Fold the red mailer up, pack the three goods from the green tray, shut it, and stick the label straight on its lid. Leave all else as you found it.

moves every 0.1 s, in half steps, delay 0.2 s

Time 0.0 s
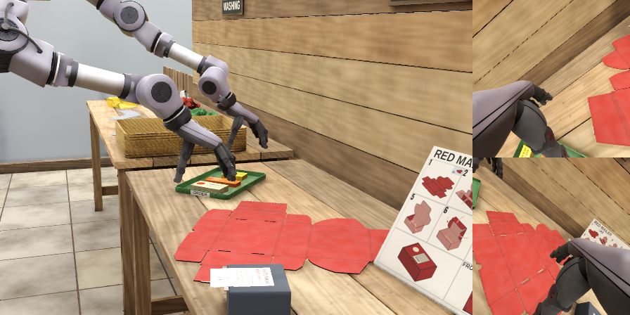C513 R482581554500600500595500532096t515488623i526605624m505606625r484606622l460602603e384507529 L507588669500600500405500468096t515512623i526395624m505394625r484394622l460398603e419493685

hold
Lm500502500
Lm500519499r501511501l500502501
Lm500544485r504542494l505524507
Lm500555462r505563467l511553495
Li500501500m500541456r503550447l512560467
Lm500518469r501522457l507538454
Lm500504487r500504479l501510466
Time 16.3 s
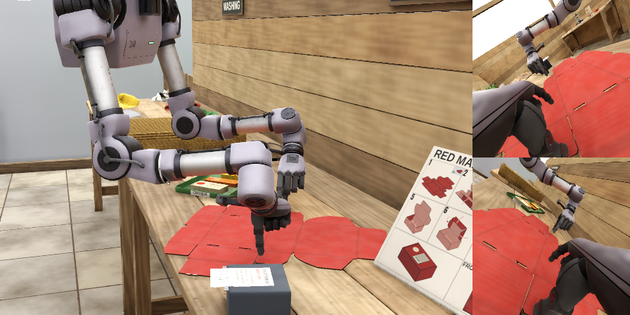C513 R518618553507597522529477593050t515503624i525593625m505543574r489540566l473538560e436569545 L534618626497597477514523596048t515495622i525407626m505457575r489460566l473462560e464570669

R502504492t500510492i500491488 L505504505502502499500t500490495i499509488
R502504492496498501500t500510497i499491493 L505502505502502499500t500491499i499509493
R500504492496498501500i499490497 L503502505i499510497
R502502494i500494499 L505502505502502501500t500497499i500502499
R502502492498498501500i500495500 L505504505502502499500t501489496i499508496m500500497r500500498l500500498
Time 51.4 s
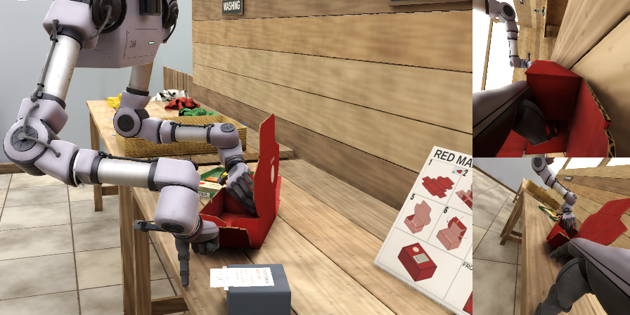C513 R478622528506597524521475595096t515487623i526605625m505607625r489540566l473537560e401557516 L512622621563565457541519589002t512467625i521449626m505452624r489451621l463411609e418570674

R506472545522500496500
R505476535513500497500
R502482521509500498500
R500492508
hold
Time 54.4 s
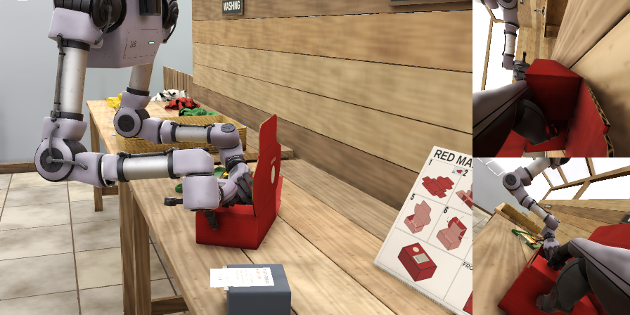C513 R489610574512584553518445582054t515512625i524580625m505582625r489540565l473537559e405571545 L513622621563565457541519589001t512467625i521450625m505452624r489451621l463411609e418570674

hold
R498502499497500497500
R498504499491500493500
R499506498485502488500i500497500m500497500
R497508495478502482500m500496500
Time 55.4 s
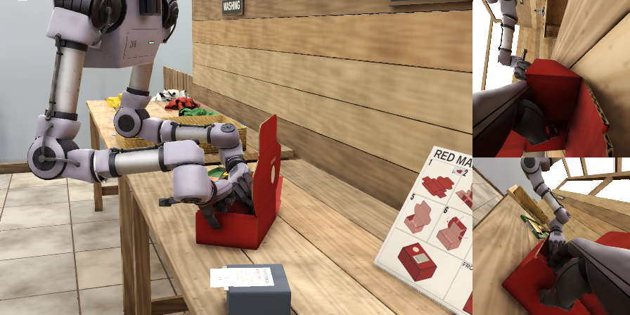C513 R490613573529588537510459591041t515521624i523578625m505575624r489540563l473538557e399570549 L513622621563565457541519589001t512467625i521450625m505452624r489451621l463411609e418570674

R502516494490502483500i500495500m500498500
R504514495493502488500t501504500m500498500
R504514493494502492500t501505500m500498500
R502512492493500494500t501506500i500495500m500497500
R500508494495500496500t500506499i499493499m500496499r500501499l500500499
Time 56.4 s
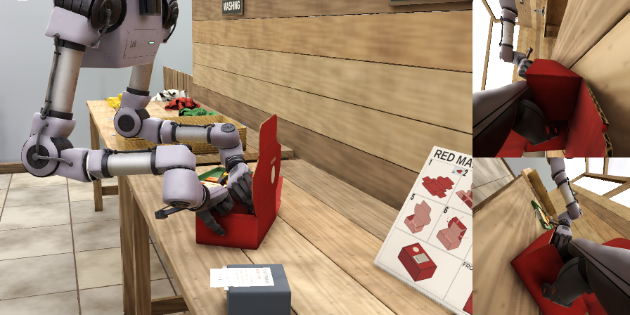C513 R492618570546585526506468595023t515531623i523570625m505567624r488541562l473538556e394570553 L513622621563565457541519589001t512467625i521450625m505452624r489451621l463411609e418570674

Rt501511497i499490498m500494498
Rt501512497i499489498m500493498r500500499
Rt501513496i499488497m500492498l500500499
Rt501515495i499488497
R499502498t501516495i499487497m500491497
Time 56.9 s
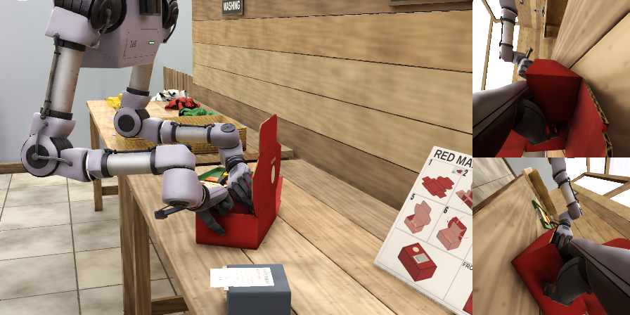C513 R492618570546585525506469595019t515533623i522568625m505565624r488541561l473538555e394570553 L513622621563565457541519589001t512467625i521450625m505452624r489451621l463411609e418570674

Rt502517494r500500499
Rt502519493i499486496m500490496
hold
Rt502521493i499485496m500489496l500501499
Rt503522492r500500499
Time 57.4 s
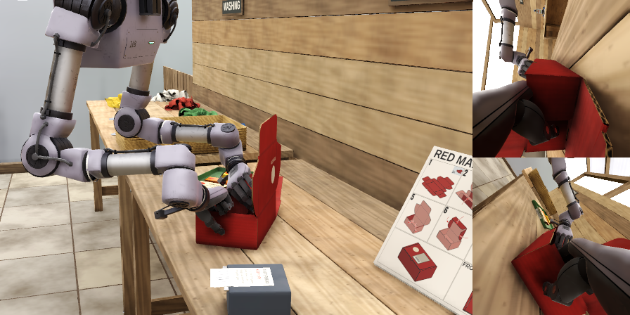C513 R492618570546585525506469595017t515533623i522567625m505564624r488542560l473538555e394570553 L513622621563565457541519589001t512467625i521450625m505452624r489451621l463411609e418570674

hold
R499502498498502501500t503523491i499484495m500488495
R500502500493504502500t503524490m500487494r500500499l500500499
R499504502484508504500
R499506502476512506500t504525489i499483494m500487494
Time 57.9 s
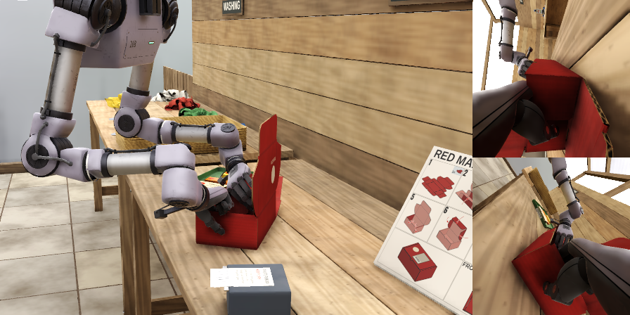C513 R491618570546585524506470595016t514534623i522567626m505564624r488542559l473539554e394570554 L513622621563565457541519589001t512467625i521450625m505452624r489451621l463411609e418570674

R501508504471514507500t504527488i499482494m500485494
R499510504471514507500
R499510502476512506500t505528487m500487494r500501501
R499510502482508503500t506530486i499485495m500487494l500501499
Rt506531485m500487494
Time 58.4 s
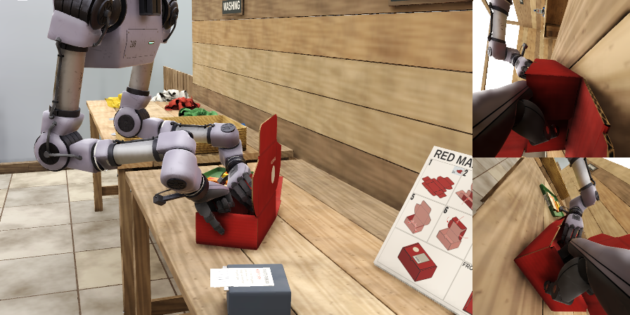C513 R491619570543590499518493598008t513537622i522560624m505559623r488542556l473539553e395570572 L513622621563565457541519589001t512467625i521450625m505452624r489451621l463411609e418570674

Rt507532484i499486495r500500501
hold
Rt507533482i499485494m500486494r500500499
R501508498502500501500t507534482i499484494l500500499
R499506498508496500500t508535481
R499506496518492497500
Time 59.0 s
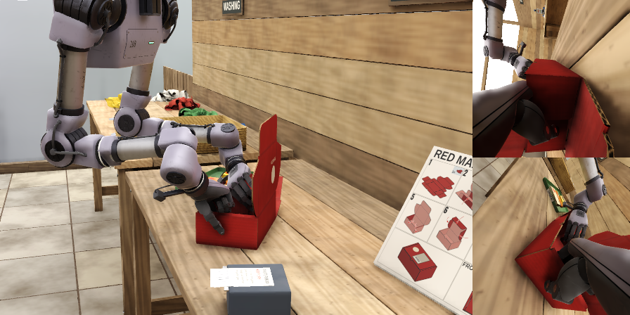C513 R491619570542590493520498598007t513537622i522559624m505558622r488543557l472540552e396569580 L513622621563565457541519589001t512467625i521450625m505452624r489451621l463411609e418570674

R500504494526488495500
R500504494524488496500
hold
R500506500500502500500i499483493m500485492
R501508504486510505500
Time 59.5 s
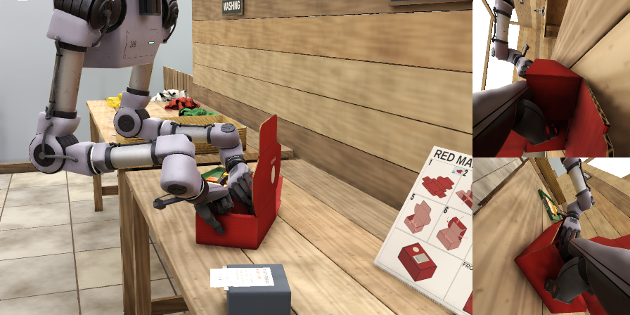C513 R491618569545589510512483598006t513538622i522560624m505558624r488544557l472540551e394570565 L513622621563565457541519589001t512467625i521450625m505452624r489451621l463411609e418570674

R501508504479512507500
R500510506480510505500
R501510504486508505500
R501508502493504502500
hold
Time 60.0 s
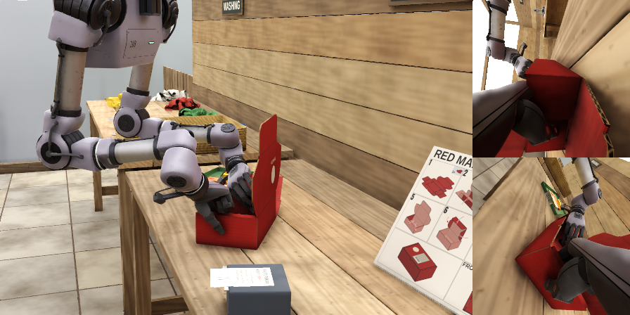C513 R491619569543590496519495598005t513539622i522559624m505558623r488543555l472540551e395570576 L513622621563565457541519589001t512467625i521450625m505452624r489451621l463411609e418570674

hold
L496516499t502494499i500504499
R499506502502500501500 L496514499497502495500t500499500i500501500
R500506500504498499500 L496512499t500501500i500499500m500499500r500499500
R500506500506498500500 L498510499499500496500l500499500
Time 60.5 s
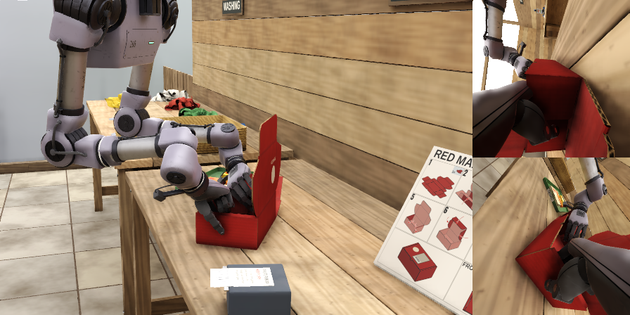C513 R491619569542590493520498598004t513539622i521558624m505557623r488543555l472540551e396569580 L513622621563565457541519589002t512467625i521450626m505452624r489451621l463411609e418570674

R500504500506498500500 L498506499t500501500i500499500m500498500r500498500l500498499
R500504500508496500500 L498500499499500496500i500498500m500498500r500498500
L497484503499500498500t500505500i500495500m500495500r500495500l499495498
R500504500506498500500 L496464507498500499500t502507500i501489500m500488501r499492500l498493497
L495444519500500506500t502508499i501486500m500486501r499488500
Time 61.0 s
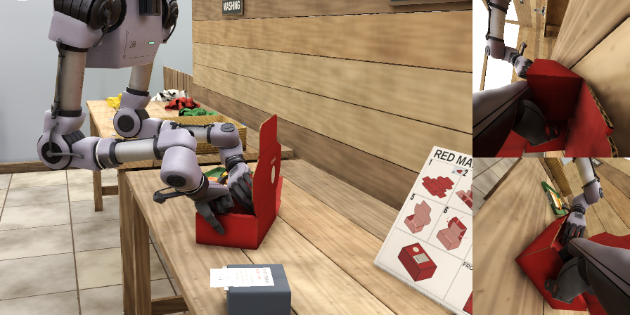C513 R491619569543590497518494598005t513538622i521558624m505557623r488543556l472540551e395570575 L512622621562566458541519589005t512469625i521449626m505450624r489449621l463412609e418571673

L495434526500500515500t502504499m500489501r499488500l499493497
R501504502502500499500 L499440535502502523500t501500500
Rt509534481i499485494 L503452540504504532500t501498500l499495498
L507456541505502536500t501497500l499497499
L507458543504502538500t501497500l500499500
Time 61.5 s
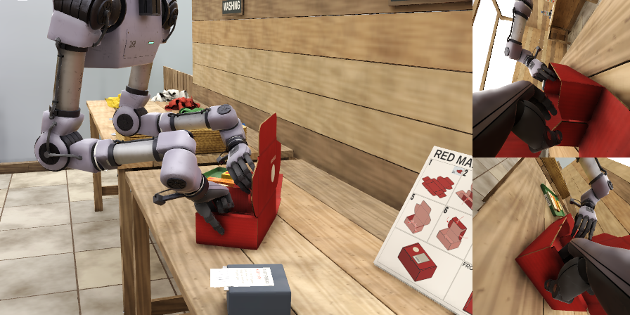C513 R491619569543590500517491598004t513538622i521558624m505557623r488543556l472540551e395570572 L511608626554573458539522589028t514477624i522434625m505434625r488434621l462407607e418570680

L506458547502502538500
L506456554502502538500l500502501
L504458559498504537500l500501501
L501460565496504536500l500501501
L501468556496502528500l500502501
